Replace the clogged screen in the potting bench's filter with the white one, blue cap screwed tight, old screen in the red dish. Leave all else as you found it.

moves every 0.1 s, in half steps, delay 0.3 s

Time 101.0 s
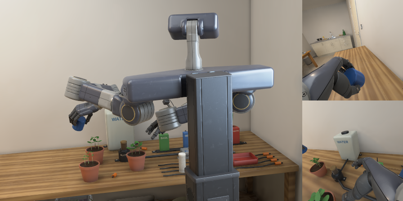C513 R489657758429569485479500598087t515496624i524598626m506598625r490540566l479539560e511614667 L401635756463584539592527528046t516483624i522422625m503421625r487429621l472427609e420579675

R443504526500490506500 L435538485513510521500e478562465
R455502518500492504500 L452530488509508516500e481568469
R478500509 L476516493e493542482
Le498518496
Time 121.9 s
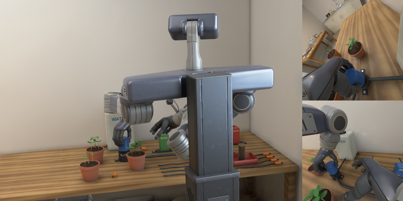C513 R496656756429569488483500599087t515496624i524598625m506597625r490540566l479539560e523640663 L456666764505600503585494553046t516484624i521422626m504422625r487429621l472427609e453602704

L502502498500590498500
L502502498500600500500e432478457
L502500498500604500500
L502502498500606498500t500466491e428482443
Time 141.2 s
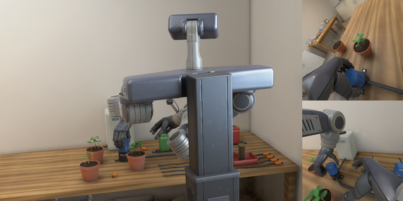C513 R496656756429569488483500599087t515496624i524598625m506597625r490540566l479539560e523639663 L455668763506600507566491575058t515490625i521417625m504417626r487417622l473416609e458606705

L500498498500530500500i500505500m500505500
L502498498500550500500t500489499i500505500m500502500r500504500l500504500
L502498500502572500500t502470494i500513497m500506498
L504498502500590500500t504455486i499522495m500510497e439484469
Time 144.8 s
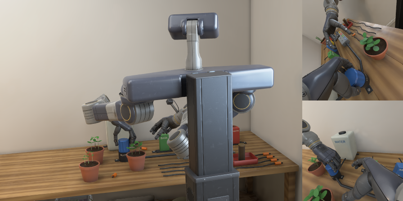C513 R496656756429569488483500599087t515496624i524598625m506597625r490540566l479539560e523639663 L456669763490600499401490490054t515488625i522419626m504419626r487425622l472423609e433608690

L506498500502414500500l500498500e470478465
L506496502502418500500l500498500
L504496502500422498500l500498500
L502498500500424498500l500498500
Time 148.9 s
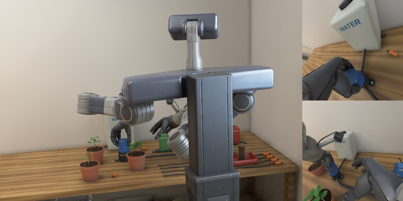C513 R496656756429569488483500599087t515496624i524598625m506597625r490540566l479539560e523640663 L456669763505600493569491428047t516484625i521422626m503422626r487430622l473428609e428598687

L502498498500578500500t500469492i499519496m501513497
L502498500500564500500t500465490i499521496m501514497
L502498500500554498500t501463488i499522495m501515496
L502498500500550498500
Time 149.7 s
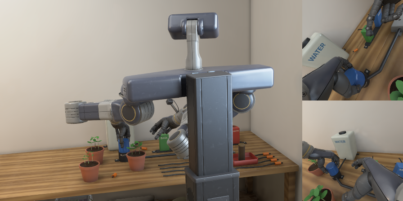C513 R496656756429569488483500599087t515496624i524598625m506597625r490540566l479539560e523639663 L456669763496600492464491407046t519484624i520422625m503422625r487430622l473428609e417603673

L504498498500524500500t494468491m502512497
L504498498500520500500t492469492i500519497
L504498496498520500500t490470492
L500498500500494500500i501518497
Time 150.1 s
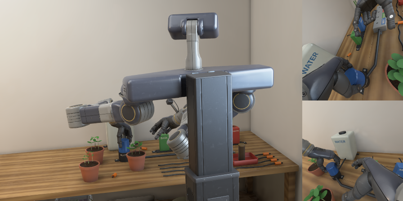C513 R496656756429569488483500599087t515496624i524598625m506597625r490540566l479539560e523639663 L456669763494600494439491421046t521484624i520422625m503423626r487430622l473428609e419607673

Lt489470492i501518496
L500498500m502511497
Lt490470492
hold
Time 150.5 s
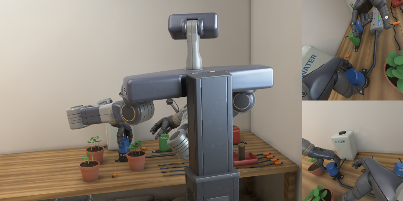C513 R496656756429569488483500599087t515496624i524598625m506597625r490540566l479539560e523639663 L457669763494600494437492423046t519484625i521423626m503423626r487430622l473428609e419609674

L500498500500508502500
L500498500500520502500t489469491
L500498498500532500500
L498498498500540500500t488468491m501512497
L496498500500538500500t488466490i500517497r501505499e517502525
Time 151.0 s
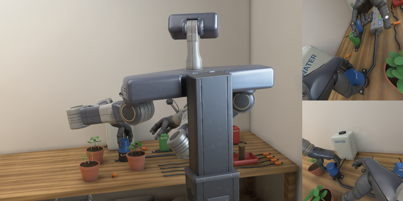C513 R496656756429569488483500599087t515496624i524598625m506597625r490540566l479539560e523639663 L457669763494600494435491425046t519484625i521423625m504423626r487430622l473428609e419609674

L496498502500528500500t486467490m502514497
L496498504502518502500t485468490
L496498504500514502500t482470491m502513497r501503499
L496498504500516502500t482472491i500514497r501501500
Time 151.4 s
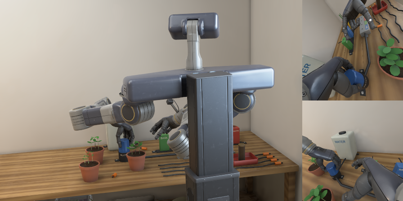C513 R496656756429569488483500599087t515496624i524598625m506597625r490540566l479539560e523639663 L457669762493600495418492443043t522482624i521425625m504422626r487430622l473428609e421611677

L496498504502516502500t482474492m501512497
L502500500500496500500i500513497m501511497
Lr501503499
Li500511498
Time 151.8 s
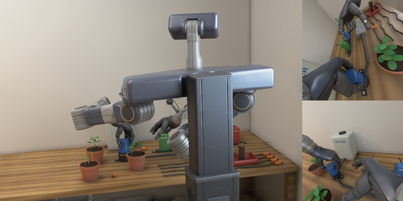C513 R496656756429569488483500599087t515496624i524598625m506597625r490540566l479539560e523639663 L457669762493600496413492451043t524482624i521425625m505423626r487430622l473428609e423611679

Li500510498r501505498
hold
L498498504t493483496i499506499m501507498r501503499
L498496504t497496500i499501500m500502500r500501500
L498492504t500501500i500499500m500499500r500499500l500499500
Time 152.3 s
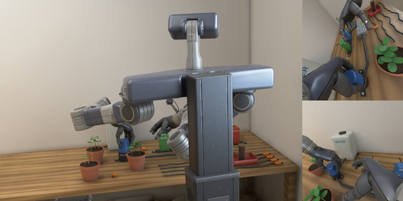C513 R496656756429569488483500599087t515496624i524598625m506597625r490540566l479539560e523639663 L458669761494600495415492448043t521483624i523427625m504423626r487430621l473428609e422611678

L498488502t499502500i500497500m500497500r500497500l500497500
L498478500502500502500t498503500i500497500m500496500r500496500l500496500
L500458498508500502500t497504500i500495500m500495500r500493500l500492500
L502436494518502503500t495512500i499486500m500488500r500484500l500483499e477474475
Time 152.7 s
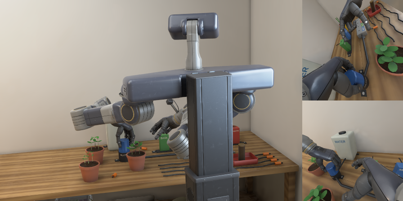C513 R496656756429569488483500599087t515496624i524598625m506597625r490540566l479539560e523639663 L457668762493600495415492448046t523486625i523425625m504422626r487429621l473427609e423611678

L503420484526502503500t494518499i499481500m500484499r500482501l500480496e468470461
L503420474530500505500t496513499i499486500m500488499r500483500
L502440462534500505500t498505500
L500462452534502505500t499500500
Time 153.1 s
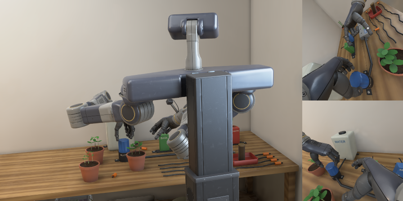C513 R496656756429569488483500599087t515496624i524598625m506597625r490540566l479539560e523639663 L457658762492600505414496448066t519494625i522414625m504412626r487416622l472412609e419607675

L500476446534502505500
L500480446536502506500e480524407
L500482444536502506500e488528405
L502482444534502503500e498538406
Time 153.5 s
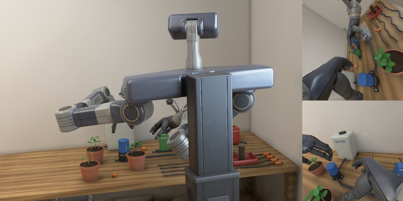C513 R496656756429569488483500599087t515496624i524598625m506597625r490540566l479539560e523639663 L456646754488594531414505449084t516503624i521404625m504404625r487403622l473406607e411606659

L502482444534502503500e508544406
L502484448532502505500
L502486458528502505500
L501488470520502503500
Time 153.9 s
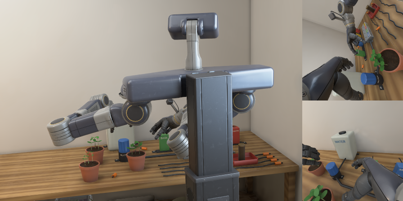C513 R496656756429569488483500599087t515496624i524598625m506597625r490540566l479539560e523639663 L456641743485582556413516453084t515503624i521404625m504404625r487403622l473406607e408613637

hold
L502498496502500500500
hold
hold
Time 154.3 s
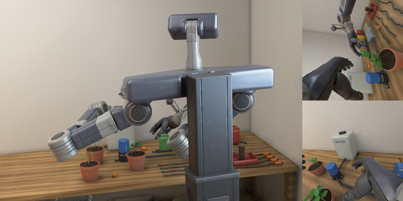C513 R496656756429569488483500599087t515496624i524598625m506597625r490540566l479539560e523639663 L455638735484570570412522458084t515503624i521404625m504404625r487403622l473406607e413622620

hold
hold
hold
hold
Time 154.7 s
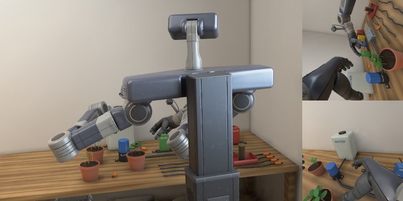C513 R496656756429569488483500599087t515496624i524598625m506597625r490540566l479539560e523639663 L455638735484569570412522458084t515503624i521404625m504404625r487403622l473406607e413622620

hold
hold
hold
hold
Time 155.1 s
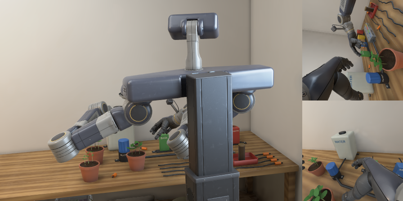C513 R496656756429569488483500599087t515496624i524598625m506597625r490540566l479539560e523639663 L455638735484569570412522458084t515503624i521404625m504404625r487403622l473406607e413622620

hold
hold
hold
hold
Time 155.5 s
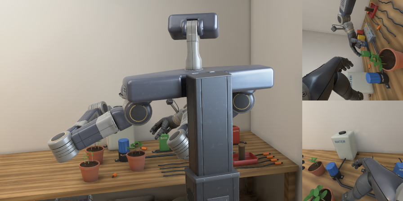C513 R496656756429569488483500599087t515496624i524598625m506597625r490540566l479539560e523639663 L455638735484569570412522458084t515503624i521404625m504404625r487403622l473406607e413622620

done
